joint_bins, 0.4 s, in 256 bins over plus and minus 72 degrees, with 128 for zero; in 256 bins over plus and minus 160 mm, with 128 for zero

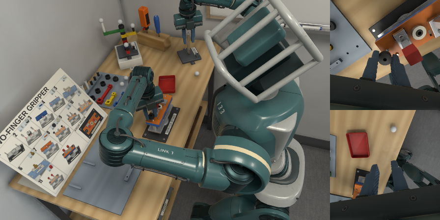R joints 127 75 -98 113 -70 112 -80, 353 -358 256, 1 0 -100, -86 -50 -1, 24. L joints 107 15 -98 99 105 -84 35, 403 -3 139, 1 0 -100, -73 -68 0, 24. Torso joints 314. Base. Camera 37 580 931, 30 -59 -75, -93 -35 -10

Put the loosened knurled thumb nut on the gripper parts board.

128 128 128 128 128 128 128 55 127 140 127 128 127 126 99 46 129 128 128 128
